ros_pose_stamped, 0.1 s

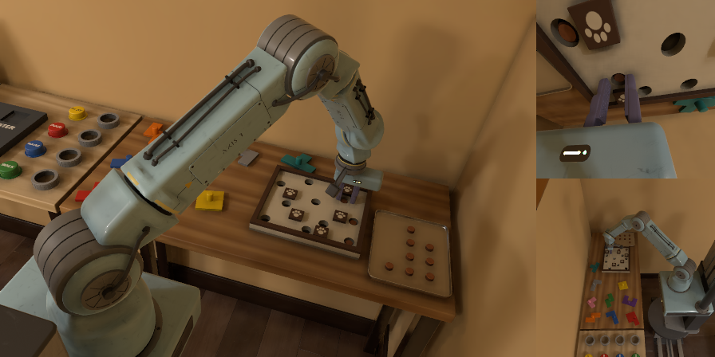R 551 -313 34, 1 1 -100, 2 100 1, 22. Base. Camera -249 -307 726, 74 16 -65, 28 -96 7
pose: {position: {x: 0.5513, y: -0.3134, z: 0.0344}, orientation: {x: 0.011, y: 1.000, z: 0.005, w: 0.005}}
gripper: {position: 0.0219}
base: {forward: 0.0000, left: 0.0000, turn_left: 0.000}

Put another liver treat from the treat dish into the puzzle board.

pose: {position: {x: 0.5503, y: -0.3124, z: 0.0444}, orientation: {x: 0.011, y: 1.000, z: 0.005, w: 0.005}}
gripper: {position: 0.0280}
base: {forward: 0.0000, left: 0.0001, turn_left: 0.000}
